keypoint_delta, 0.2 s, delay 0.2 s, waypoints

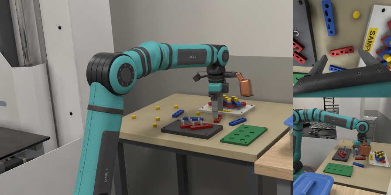R 241 512 1671, 0 100 0, 33 0 95, 98. Camera 549, -2 25 97, 100 8 0

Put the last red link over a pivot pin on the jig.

R500507500
